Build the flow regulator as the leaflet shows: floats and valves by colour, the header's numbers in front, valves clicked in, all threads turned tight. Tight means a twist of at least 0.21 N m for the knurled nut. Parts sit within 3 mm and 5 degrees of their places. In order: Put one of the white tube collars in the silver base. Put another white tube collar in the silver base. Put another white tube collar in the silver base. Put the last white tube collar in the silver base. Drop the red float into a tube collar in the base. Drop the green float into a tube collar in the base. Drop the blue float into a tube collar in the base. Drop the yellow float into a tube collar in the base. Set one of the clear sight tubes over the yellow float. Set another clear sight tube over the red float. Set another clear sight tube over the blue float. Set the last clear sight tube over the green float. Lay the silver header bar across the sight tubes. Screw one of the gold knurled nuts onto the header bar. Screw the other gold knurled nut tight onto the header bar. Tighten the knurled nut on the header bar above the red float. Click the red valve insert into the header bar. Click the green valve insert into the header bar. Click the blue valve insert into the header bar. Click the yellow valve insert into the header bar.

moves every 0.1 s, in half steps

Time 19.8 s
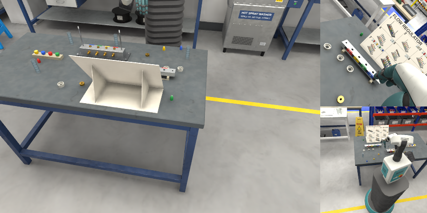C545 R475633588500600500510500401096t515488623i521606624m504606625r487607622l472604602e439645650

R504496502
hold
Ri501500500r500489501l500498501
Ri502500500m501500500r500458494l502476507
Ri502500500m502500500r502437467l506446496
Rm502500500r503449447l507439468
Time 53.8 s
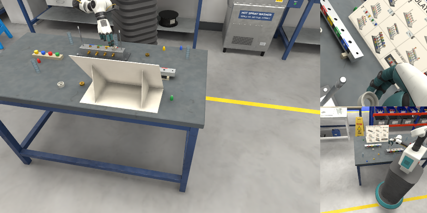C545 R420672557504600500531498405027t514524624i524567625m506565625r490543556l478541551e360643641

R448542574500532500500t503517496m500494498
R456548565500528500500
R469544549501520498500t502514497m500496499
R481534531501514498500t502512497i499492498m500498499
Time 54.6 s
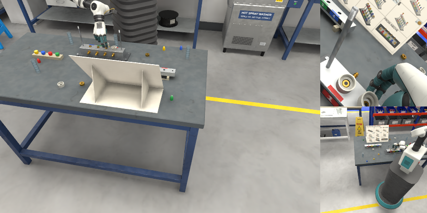C545 R409684572505600499510498401027t514525624i524567625m506565625r490543556l478541551e349636655

hold
hold
R501500498
R498502499
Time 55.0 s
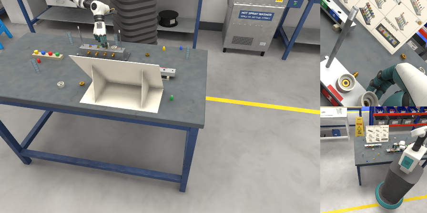C545 R409684572504600499510499400027t514525624i524567625m506565625r490543556l478541551e349636655

R498504499
R498506499
R501510498
R503512499
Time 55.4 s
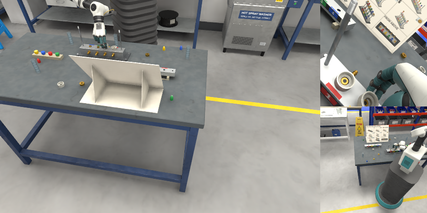C545 R408685572504600499510499400027t514525624i524567625m506565625r490543556l478541551e349636656

R504512500
R504510500
hold
hold
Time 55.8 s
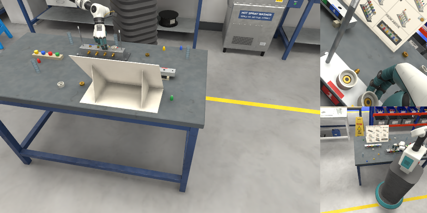C545 R409688572504600499510499400027t514525624i524568625m506565625r490543556l478541551e351639657

Rt503511498i498491498
hold
hold
hold
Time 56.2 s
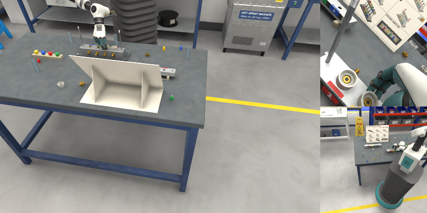C545 R408688571504600499510499400027t515525624i524568625m506565625r490543556l478541551e351638657

Rt502509498i499493498m500498499
Rt500503500i500498500m500499500
Rt500499500i500501500m500501500
Rt500497500i500503500m500503500
Rt500495500i500505500m500505500
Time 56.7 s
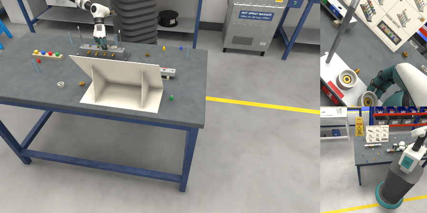C545 R408688572504600499510499400031t515523624i524570626m506567625r490543556l478541551e351638657

hold
Ri500502500
Rt500497500
R503496499
R503482499
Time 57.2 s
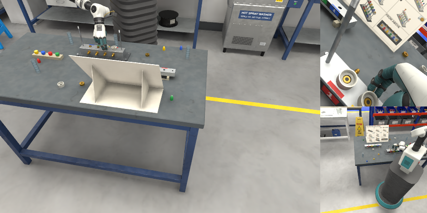C545 R408688572504600499510499400038t515519624i524573626m506571625r490543556l478541551e351638657

R503466499t500501500m500502500r500499501l500499501
R500464491497504501500r500499502l501498503
R496472477499506502500r500498506l501498505
R488476448500514500500t500501500r500499504
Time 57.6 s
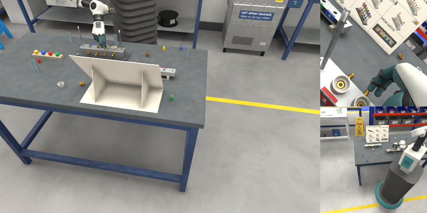C545 R408682571504600498508498400038t515519624i524573626m506572625r490542557l478540553e346632652

R478474420502520501500r500499507
R470474397500528500500r500499505l500500502
R466476388501532503500m501501500
R465478385501536503500r500500502l500500502
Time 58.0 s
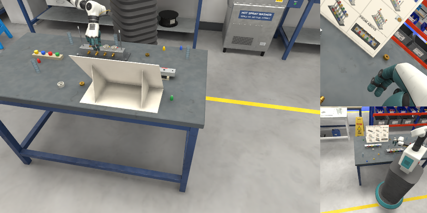C545 R403678554504600498494499400038t515520624i524573626m506573625r490540565l478539557e352634641

R463480384501540503500
R462482386499540502500l501500502
R460486385499540502500
R461490388500540504500
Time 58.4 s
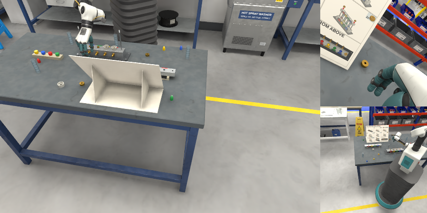C545 R393674529503600499465500406038t515520624i524573626m507574625r490540566l479539559e371643626

R460494389500538504500
R463496400501532503500
R466500413499528502500
R471502425498524504500
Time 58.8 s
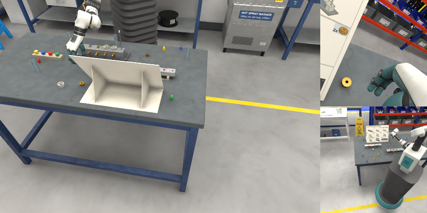C545 R386674510502600500446501416038t515520624i524573626m507574625r490540566l479539559e390638609

R475504438498518504500
R481504455499512502500
R489502478
hold
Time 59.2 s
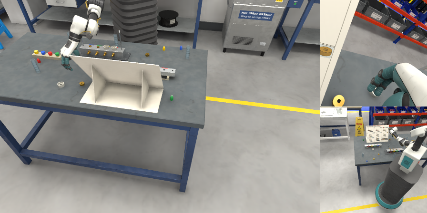C545 R381676498501600500437501422038t515520624i524573626m507574625r490540566l479539559e400629599

hold
hold
hold
R503494504
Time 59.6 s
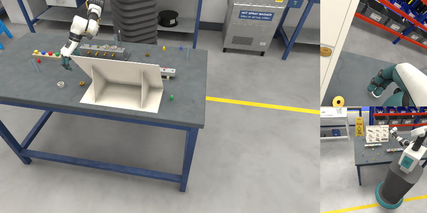C545 R381676498501600499437500422038t515520624i524573626m507574625r490540566l479539559e400629599

Re498506499
hold
Re495518497
Re495518497
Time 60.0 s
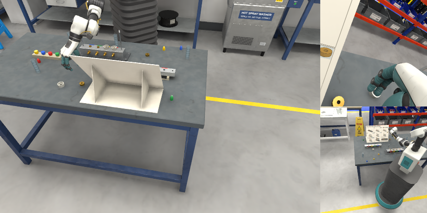C545 R381675498501600499437500422038t515520624i524573626m507574625r490540566l479539559e399631599

Re493526496
R501492503e494526494
Re492528493
Re492530493
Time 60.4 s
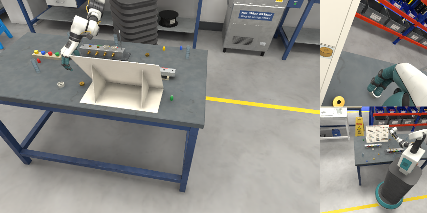C545 R382676498501600499437500422038t515520624i524573626m507574625r490540566l479539559e398637599

Re492532493
Re491534491
Re492536489
Re492536489
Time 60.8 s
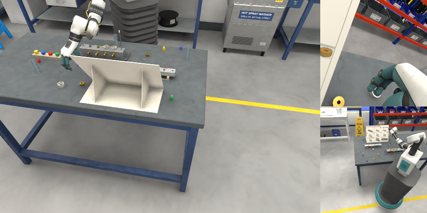C545 R382676498501600499437500422038t515520624i524573626m507574625r490540566l479539559e397644597

Re493536487
Re493536487
Re494536485
Re496534486
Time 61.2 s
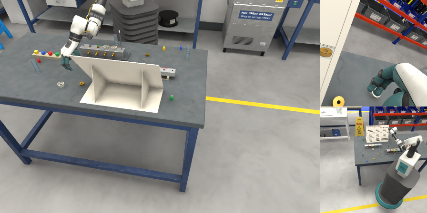C545 R382675498501600499437500422038t515520624i524573626m507574625r490540566l479539559e396652595

Re496532486
Re497530485
Re497532485
Re499530486
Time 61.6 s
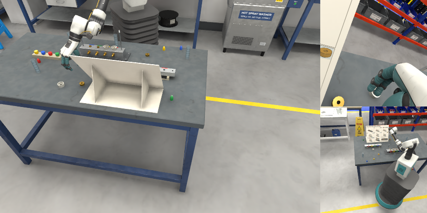C545 R381675498501600499437500422038t515520624i524573626m507574625r490540566l479539559e395659592

Re499526486
Re499522486
R500498504e500520488
Re499518490
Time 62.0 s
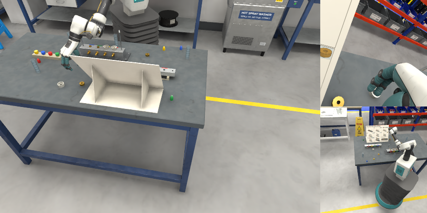C545 R381675498501600499437500422038t515520624i524573626m507574625r490540566l479539559e395664590

Re500514491
R501498503
Re501508494
hold
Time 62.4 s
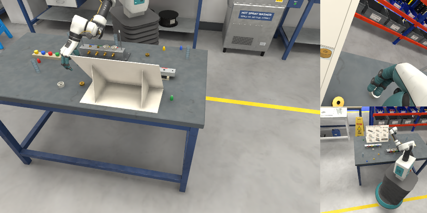C545 R381675498501600499437500422038t515520624i524573626m507574625r490540566l479539559e395666588

hold
hold
hold
hold
R485510494499504502500
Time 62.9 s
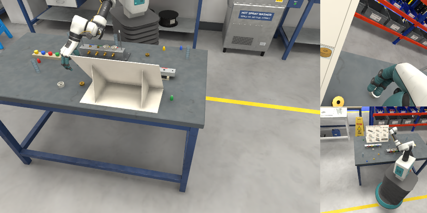C545 R381675498501600499437500422038t515520624i524573626m507574625r490540566l479539559e395667588

R467522484499510502500
R441538475500514500500
R424550472500512500500
R416560475501502503500
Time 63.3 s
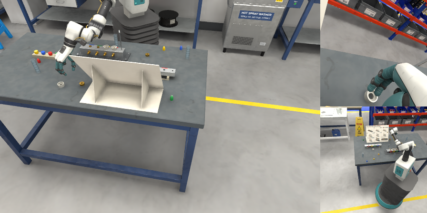C545 R371682493500600500431500427038t515520624i524573626m507574625r490540566l479539559e394664587

R422562480499494502500
R440554485499490502500
R459538491499490502500
R481518497
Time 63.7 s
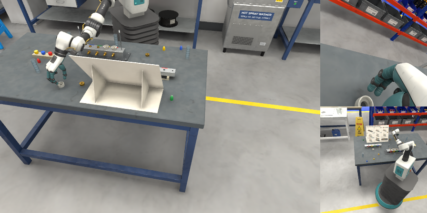C545 R359694489500600500435500424038t515520624i524573626m507574625r490540566l479539559e392661586

hold
hold
hold
hold
hold
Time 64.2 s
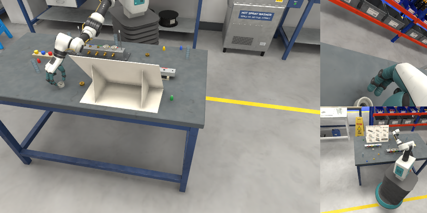C545 R358695489499600500436499423038t515520624i524573626m507574625r490540566l479539559e391661586

R501498507
hold
hold
hold
R500504504
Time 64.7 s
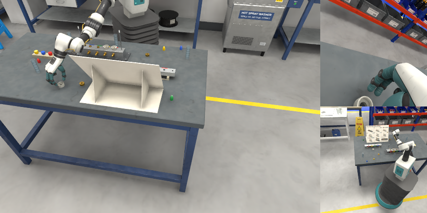C545 R358695489499600500436499423038t515520624i524573626m507574625r490540566l479539559e391661587

R502514505
R502522505
R502522505
R502514505
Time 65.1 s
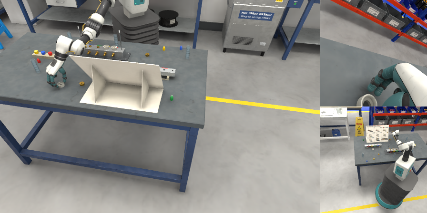C545 R357699489499600500436499423038t515520624i524573626m507574625r490540566l479539559e391663587

R502508505
R502500505498500499500
hold
R500496504
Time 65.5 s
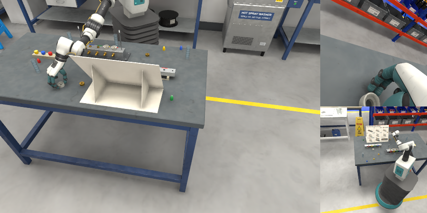C545 R358700489500600500436499423038t515520624i524573626m507574625r490540566l479539559e391664588

Rt500505500i500494500m500495500
hold
Ri500494500m500495500
Rt500499500i500498500m500495500
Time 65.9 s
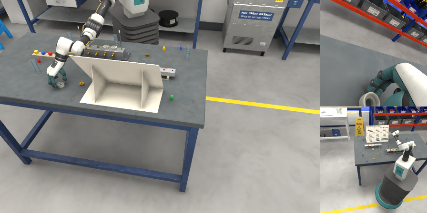C545 R357700489500600500436499423031t515523624i524569626m507569625r490540566l479539559e391663587

Rm500495500
Rt500502500i500497499m499500500
Rt501510498i499494498m499499499r500500499l500500499
Rt501517496i499492498m499496498r500500497l500500497
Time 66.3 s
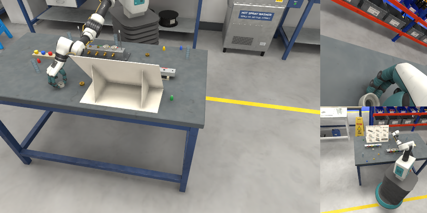C545 R357700489500600500436499423030t515522625i524567625m506567625r490540566l479539559e391663587

Rt502520495i499491498m500493497
R502488505t502517496r500500497l501501497
R502480505i498489497m500493497r500500497l501501498
R500468504l501501498
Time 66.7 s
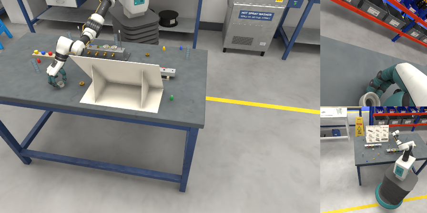C545 R358699489500600500436499423027t515524624i525567626m506566625r490540562l479540555e391663587

R500462504m500493498r500500497l500500498
R502468505
R502482505t501517496r500501497l500500498
hold
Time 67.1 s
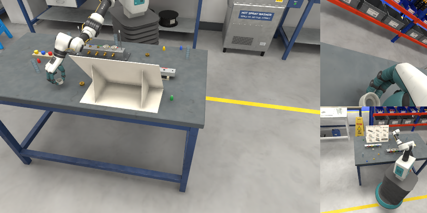C545 R358694489500600499436499423027t515524624i524567626m506566625r490540559l479540553e390662587

hold
Rr500501498l500501499
R508488507500502500500
R517472511500506500500
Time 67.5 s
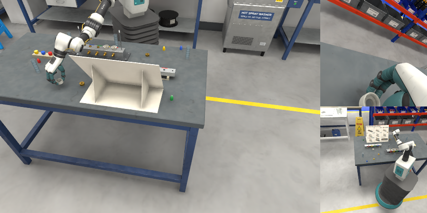C545 R358694490500600500436499423027t515524624i524567625m506566625r490542557l478541552e391662587

R533454518500514500500t502517496r500501499l500501499
R550438530500524500500
R564432542498530499500
R568434551498534499500
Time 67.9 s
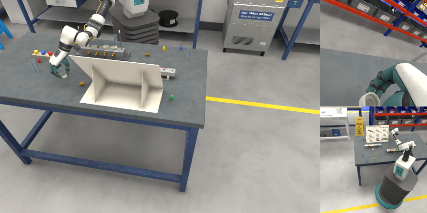C545 R366684494500600499426499433027t515524624i524567625m506566625r490543556l478542551e393664587

R558446552500530500500
R543462546501522498500
R526476532501512498500
R511488517
